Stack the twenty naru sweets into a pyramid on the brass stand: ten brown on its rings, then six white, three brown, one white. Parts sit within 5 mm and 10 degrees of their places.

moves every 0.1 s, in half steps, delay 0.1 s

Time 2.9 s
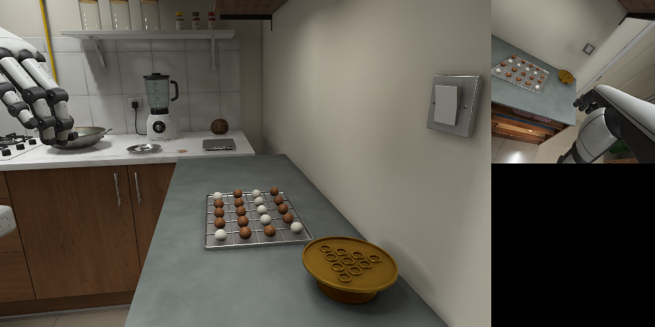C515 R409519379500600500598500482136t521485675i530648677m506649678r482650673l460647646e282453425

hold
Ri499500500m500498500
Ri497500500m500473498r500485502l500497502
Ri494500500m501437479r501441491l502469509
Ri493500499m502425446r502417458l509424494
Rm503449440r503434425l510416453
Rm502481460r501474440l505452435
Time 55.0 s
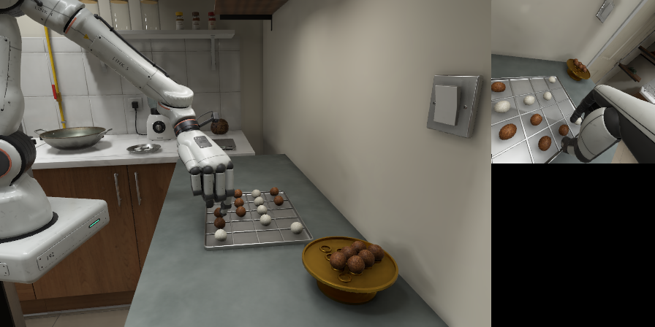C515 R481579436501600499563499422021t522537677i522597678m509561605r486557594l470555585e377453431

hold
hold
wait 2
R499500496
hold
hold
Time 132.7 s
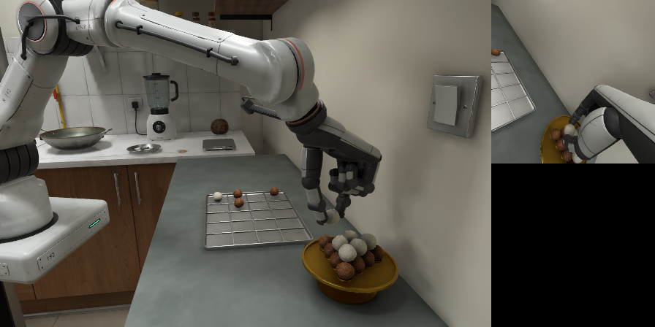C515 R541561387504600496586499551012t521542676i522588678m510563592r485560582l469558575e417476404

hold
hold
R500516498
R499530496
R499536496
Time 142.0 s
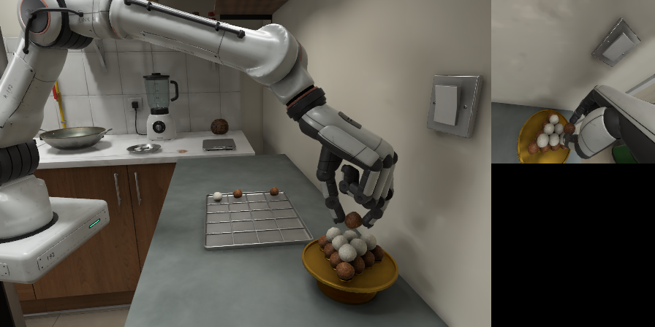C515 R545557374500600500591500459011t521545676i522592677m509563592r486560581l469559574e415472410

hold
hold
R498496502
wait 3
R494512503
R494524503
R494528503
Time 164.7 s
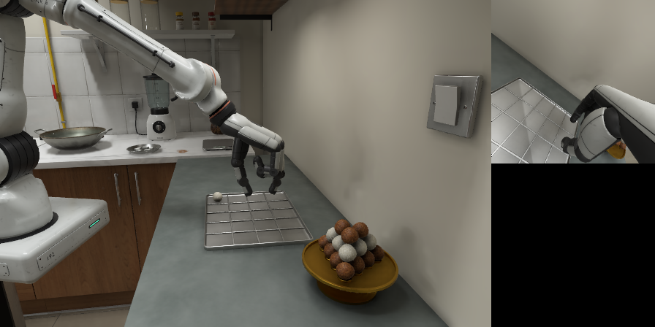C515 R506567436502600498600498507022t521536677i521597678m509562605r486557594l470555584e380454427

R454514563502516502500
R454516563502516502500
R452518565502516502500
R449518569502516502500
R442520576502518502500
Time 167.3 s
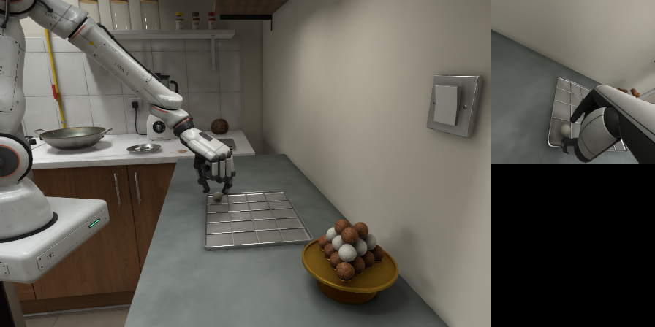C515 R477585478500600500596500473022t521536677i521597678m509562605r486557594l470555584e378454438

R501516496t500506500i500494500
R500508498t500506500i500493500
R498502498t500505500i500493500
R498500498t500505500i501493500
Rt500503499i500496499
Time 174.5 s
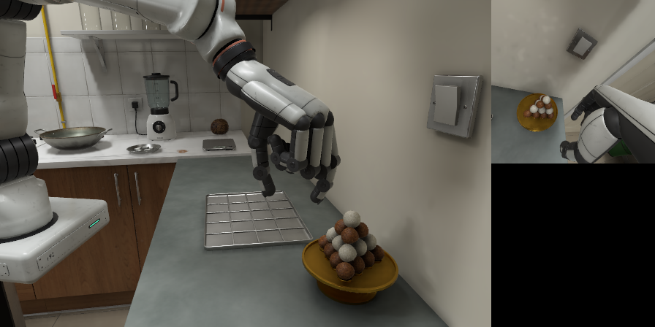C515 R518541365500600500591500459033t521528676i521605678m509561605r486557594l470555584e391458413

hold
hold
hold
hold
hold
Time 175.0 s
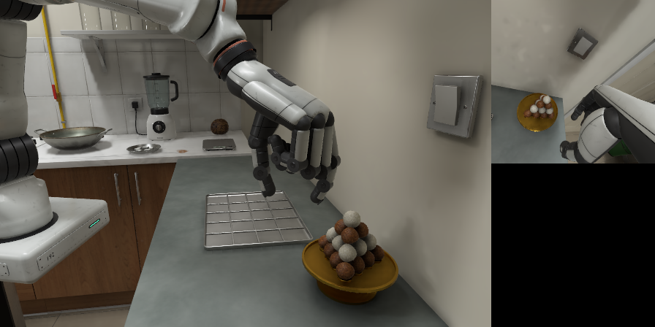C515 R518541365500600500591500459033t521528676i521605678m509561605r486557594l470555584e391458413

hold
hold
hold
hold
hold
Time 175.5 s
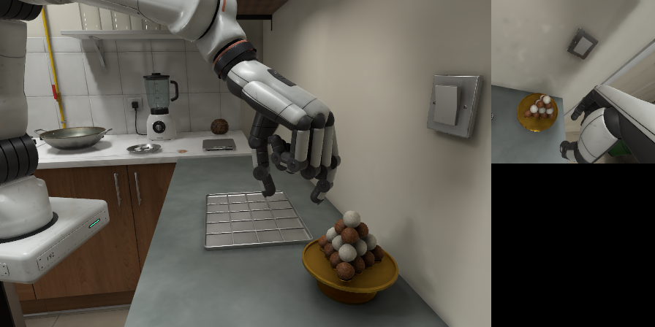C515 R518541365500600500591500459033t521528676i521605678m509561605r486557594l470555584e391458413

done
